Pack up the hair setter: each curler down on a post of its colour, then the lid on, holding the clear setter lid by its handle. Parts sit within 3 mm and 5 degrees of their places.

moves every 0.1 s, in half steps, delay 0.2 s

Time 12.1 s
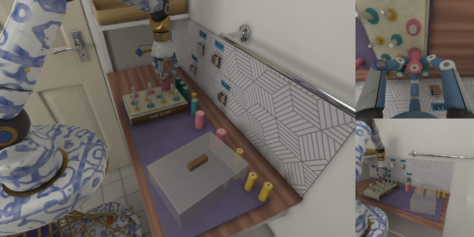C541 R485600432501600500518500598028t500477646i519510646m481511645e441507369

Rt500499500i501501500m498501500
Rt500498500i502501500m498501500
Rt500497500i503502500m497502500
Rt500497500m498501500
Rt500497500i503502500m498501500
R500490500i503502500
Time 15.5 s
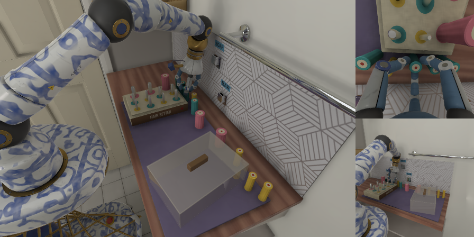C541 R506612425480598502504498600023t500481647i517510647m482510646e462528369

R490416497497492495500i491493495
R479408494498492493500t500508497m510495496
R464414488498492493500i490493495m510494495
R443432483497492495500i491494496m509495496
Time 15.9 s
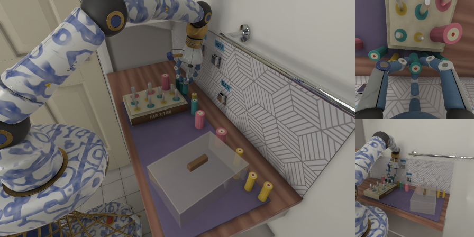C541 R505597425483599501501499600021t500483646i516510646m483510645e457520368

R425452478497492495500t500509496i490494495m510494495
R416476473497492495500t500510495i488493494m512493494
R414498473497492495500t500511495i487492493m513492493e437440473
R431512477497492497500t500512494i486491492m514492492e451460483
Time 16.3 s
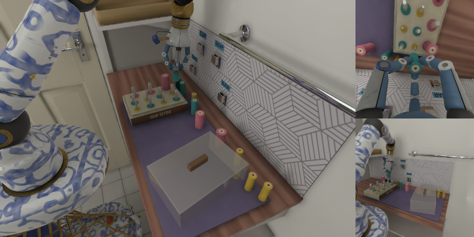C541 R491584421488599499495501600021t500482646i516510646m483510645e445505361

R456514486497494497500
R481510493m514492493
Rt500509496i489492495m511493495
R500500500t500507497i491494496m509495496
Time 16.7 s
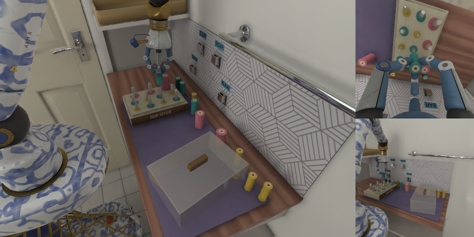C541 R479586417491600496490503599021t500483646i516510645m484510645e438499358

hold
R500500500
R501506498
R501514496
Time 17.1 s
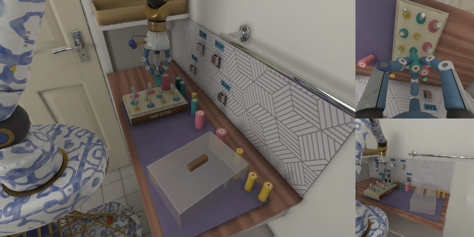C541 R479587417491599496490503599021t500483646i516510646m483510646e437499358

R501520498
R498524499
R501530498
R501532498
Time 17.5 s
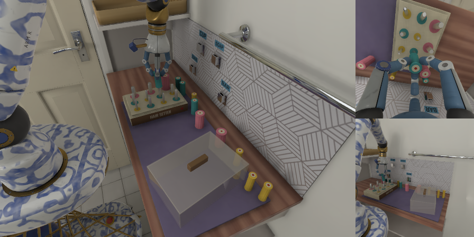C541 R479590417491599496490503599021t500483646i516510646m483510646e438500359

R502532499
R501530498
R501524498
R501520498t500506498i493495497m507496497
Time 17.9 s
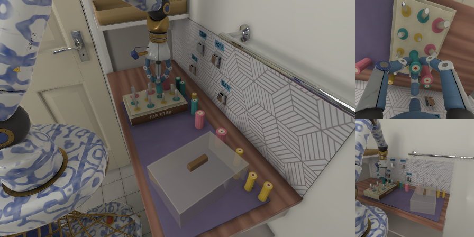C541 R479597417491599496490503599021t500482646i516510646m483510646e440501360

R501514498t500502499i498498499m502498499
R501506498t500499500i501500500m499500500
Rt500499500i501501500m499501500
Rt500498500i502501500m499501500
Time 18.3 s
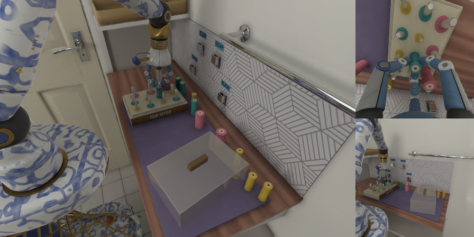C541 R479601416491599496490503599022t500482646i516510646m483510646e441502361

Rt500497500i502501500m498501500
R500500500t500496500i504502500m496502500
Ri503501500
Rt500496500i502501500m498501500
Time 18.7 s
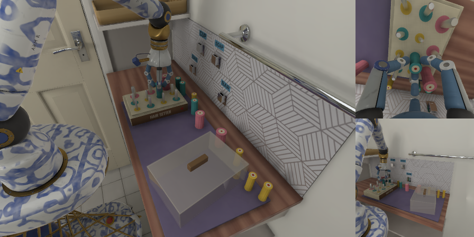C541 R479601416491599496490503599028t500479646i519511646m480512646e441502361

R500494500i502501500
R500476500
R505458497501494498500t500499500
R520446487503482497500m499500500
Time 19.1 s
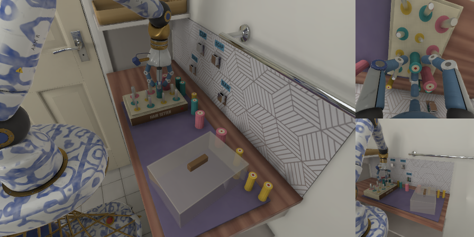C541 R479599416491599496490503599034t500475646i522513646m478513646e441502360

R540452482503472497500t500502500i498499500m502499500
R565482482503468497500t500503499i497498499m503498499
R582512489503468495500t500501500i500500501m500500501
R588528495503468495500t500501500i499499500m501499500
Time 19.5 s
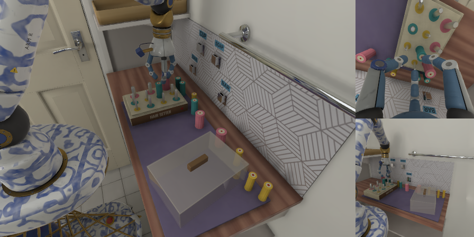C541 R487590413494600497472501596032t500476646i521512646m479512646e442501357

R585534500503470495500t500506498i493496497m507496497
R583540506503470495500t500500501i499500500m501499500
R573540507504470493500t500504499i494497498m506496498
R551538503504474493500t500497501i503502502m497502502
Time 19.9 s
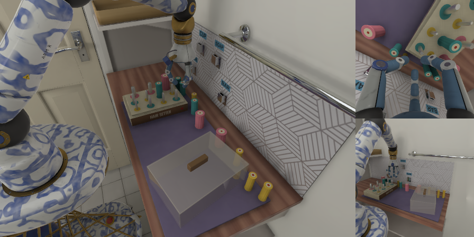C541 R506597413497600498451501587024t500480645i517510645m483510645e453510359

R526528503503480495500
R510514503
hold
hold
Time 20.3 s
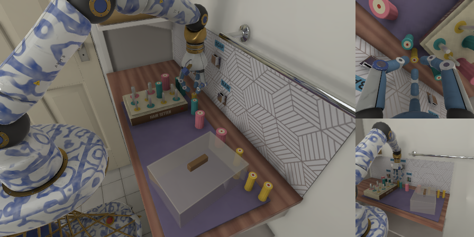C541 R514603413501600500438501579029t500477646i519511646m481511646e458516360

R500510500
R502522501
R500532500
R500534500t500502500i498499500m502499500
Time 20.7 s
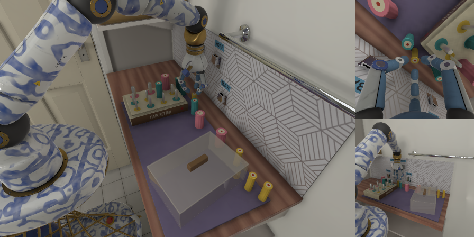C541 R514606414501600500439501579030t500477646i520512646m480512646e458516360

R500526500t500504500i496497500m504498500
R500514500
R498504499t500504500i496497500m504497500
Rt500504500i496498500m504497500
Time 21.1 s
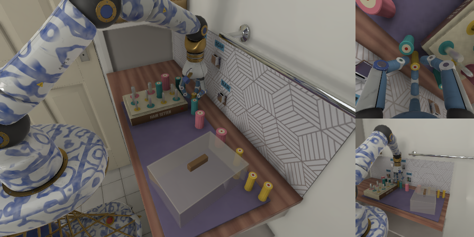C541 R514611414501600500439501579025t500479646i518510647m482510647e459518361

Rt500504500i496498500
Rt500501499i497498498m503498498
R501496498t500506497i491495495m509495495
R500482500t500510494i486492491m515492491
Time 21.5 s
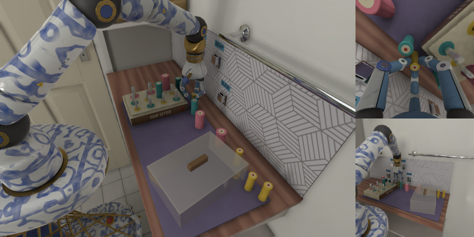C541 R514611414501600500439501579018t500483647i515508647m485508647e459518361

R496464501t500512494i485492491m515492491
R484440506500508500500t500511495i486492492
R468424510500516500500
R454422517500520500500
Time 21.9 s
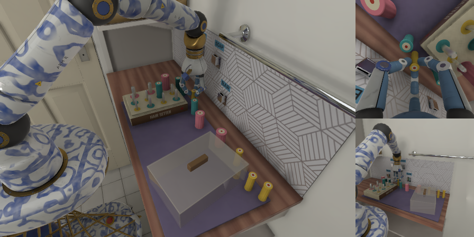C541 R512604414501600500440501580015t500484645i513508645m487507645e457515360

R443430520499520502500
R434440522499520502500
R429450525499520502500
R443472520500518500500
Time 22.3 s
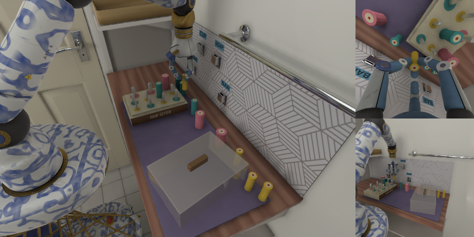C541 R500589418501600500453500588015t500484645i513507645m487507645e447506359

R461492514500514500500
R480502507
R494502500501502502500
hold
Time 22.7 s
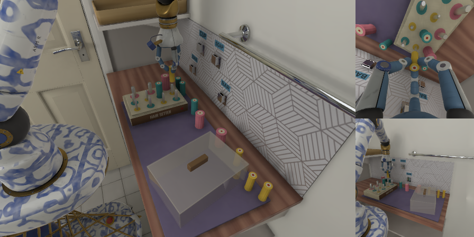C541 R492585422501600500462501593015t500484645i513507645m487507645e442503360

hold
R502508501
R502518501
R500522500
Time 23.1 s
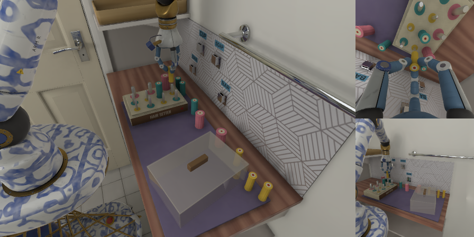C541 R491586422501600501463500593015t500484645i513507645m487507645e443503360

R500524500
R500530500
R500534500
R500532500
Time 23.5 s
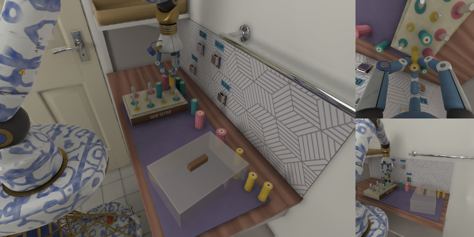C541 R492591422500600501462500593015t500484645i513507645m487507645e443503360

R498528499
R498524499
R500520500t500508497i490493495m511494495
R500512500t500503499i497498499m504498499
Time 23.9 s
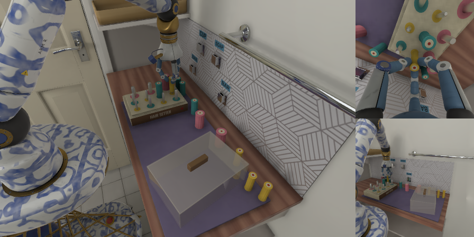C541 R491598422500600501462500593015t500484645i513507645m487507645e445505362

R500506500t500499500i500501500m499500500
Rt500499500i501501500m499501500
Rt500498499i501501499m499501499
Rt500498499i502501499m498501499
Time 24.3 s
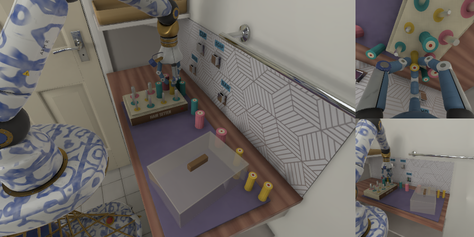C541 R491600422500600501462500593018t500482646i515508646m485508646e446506362

Rt500496500i503501500m497501500
R500496500t500498500
R500480500t500498501i503502501m497502501
R503460497t500498501
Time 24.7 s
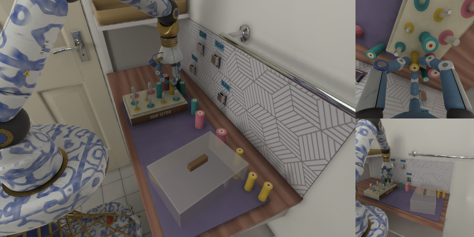C541 R491600422500600501462500593023t500480645i517509645m483509645e446506362

R519444482500496500500i502502501m498502501
R538444467498492499500t500496501i504502501m496503501
R557480451500490500500i504502500
R567522443500490500500t500497500m497502500
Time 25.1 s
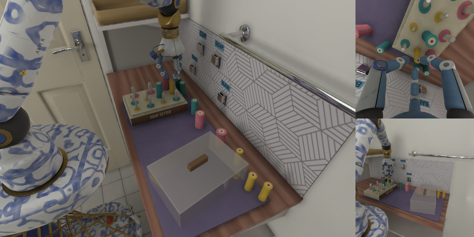C541 R494591419501600500461500592028t500478646i519511646m481511646e445504360

R569550444500490500500
R562560448500490500500t500499500
R546552461500492500500
R530538475499494498500
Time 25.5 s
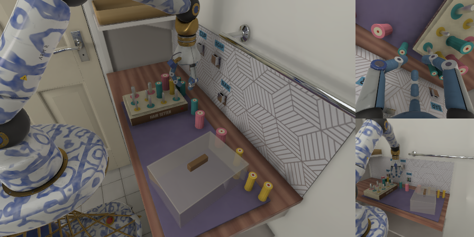C541 R508596407500600500454500589035t500474646i522513646m478513647e451506355

R514520487
R503506497
R498500499500500500500
hold
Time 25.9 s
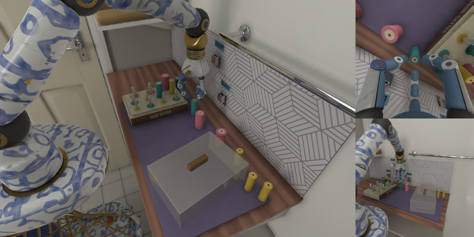C541 R513603403501600500450501587036t500474647i523513646m478513647e456510354

R500500500
R500510500
R500520500
R500530500
R500534500t500503500i498499500m502499500
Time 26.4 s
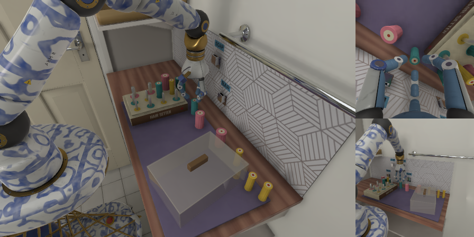C541 R513605403501600500450501587036t500474647i523513646m478513647e456510354

R500526500t500505500i496498500m504497500
R500514500t500505500
Rt500505500i496498500m504497500
Rt500504500i496498500m504498500
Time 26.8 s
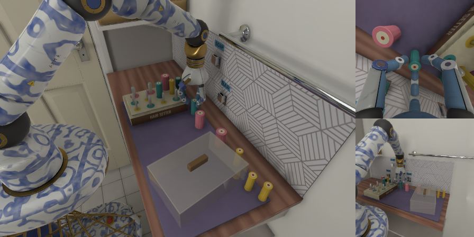C541 R513611403501600500450501587029t500478647i520511646m480511647e458513355

Rt500503500
Rt500503499i497498499m504498498
R498496499t500506497i493496497m508495496
R498482499t500509496i490494495m512493494
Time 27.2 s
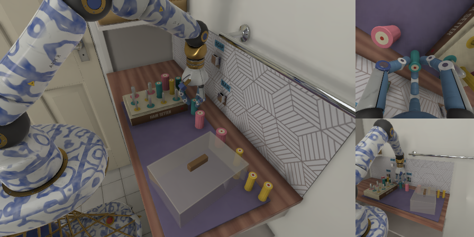C541 R513611403501600500450501587024t500481647i517510647m482510647e458513355

R500462500t500508496m511494495
R496436501t500508496i490494494m511493494
R488416505i491495495m510494495
R477412510i490494494m511493494
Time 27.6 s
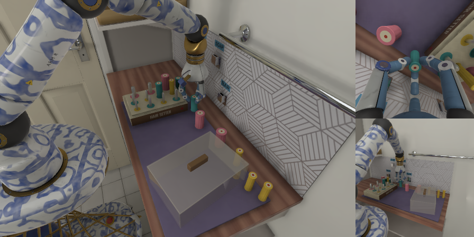C541 R513603403501600500450501587021t500482646i516509646m484509646e455510354

R462420519t500509496i489494494m513493493
R443438526t500511495i487493493m514492492
R434460530m515491492
R441484528t500509496i489494495m512493494
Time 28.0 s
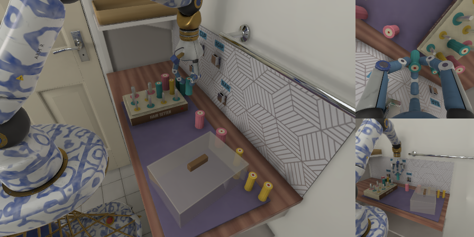C541 R505587407501600500450501587021t500482646i516509645m484509646e447503353

R459504520t500507497i491495496m510494495
R479506509
R495502503
R500500500
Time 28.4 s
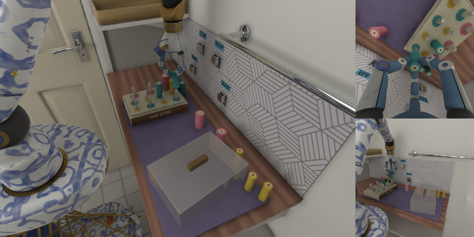C541 R496585411501600500450501587021t500482646i516509645m484509646e443500353

hold
R500502500
R500508500
R502518499
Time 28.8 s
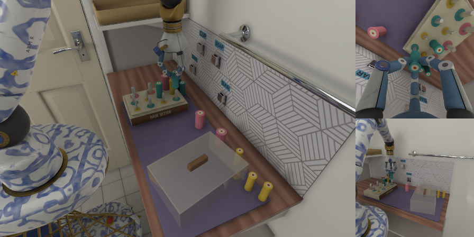C541 R496585411501600500450500587021t500482646i516509645m484509646e443500353

R502522499
R501524498
R500528500
R498532499
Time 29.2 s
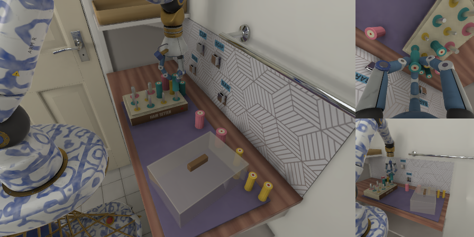C541 R496589411501600500450500587021t500482646i516509645m484509646e444501354

R498532499
R500530500
R500524500
R498518499t500506497i493496497m507495496
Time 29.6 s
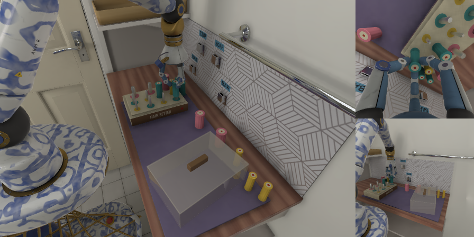C541 R496597411501600500450500587021t500482646i516509645m484509646e446503355

R498512499t500502499i498499499m503498499
R500508500t500499500i501500500m500501500
Rt500499500i501501500m499501500
Rt500498500i502501500m499501500
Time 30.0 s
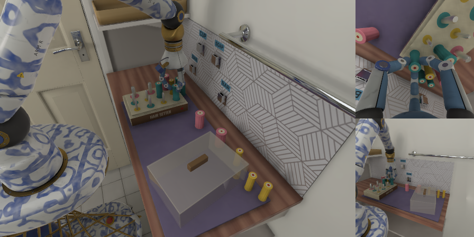C541 R496600411501600500450500587023t500481646i517510646m483509646e447504356

Rt500497500i502501500m498501500
Rt500495500i504502500m496502500
Rt500497500i503501500
Rt500497500i502501500
R500486500m498501500
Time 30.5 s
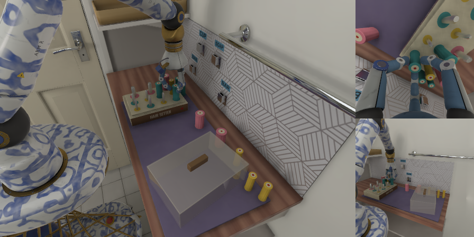C541 R496600411501600500450500587030t500477646i520512646m480511646e447504356

R500468500t500498500i501501500
R503452482i501501501e479480486
R508440456500498500500
R512446431500496500500
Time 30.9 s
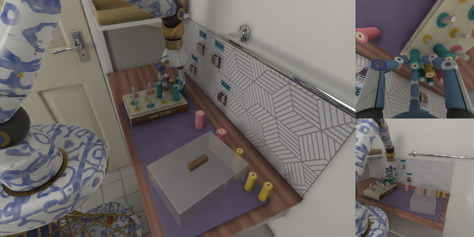C541 R496597411501600500450501587034t500475646i521512646m478512646e446503355

R517464413
R519482406499498502500
R518492403499498502500
R518498403500496500500
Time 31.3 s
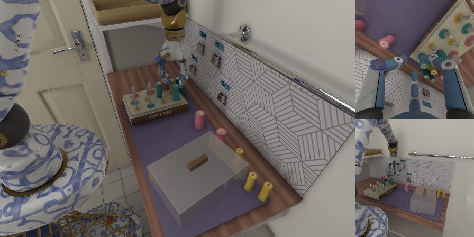C541 R498587398501600500449500586036t500474646i522513647m478513646e440496347

R518500401
R518504401498498499500
R518508401498498501500
R518508403
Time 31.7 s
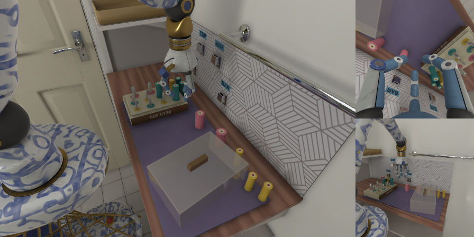C541 R502586377501600501447499585036t500474646i522513647m477513646e436493338

R518510403498498499500
R518514403498496499500
R518514403
R519516406500498500500
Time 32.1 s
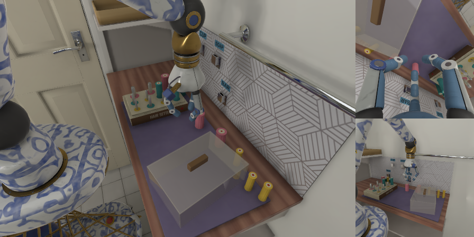C541 R505588355500600500446500584036t500474646i522513647m477513646e435491332

R517518405500498500500
R514520419498496499500
R512516441
R507510467
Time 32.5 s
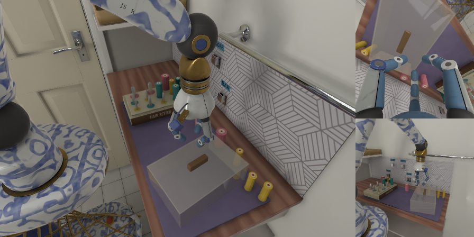C541 R509591334500600501444500583036t500474646i522513647m477513646e436492325

R502504486
hold
hold
hold
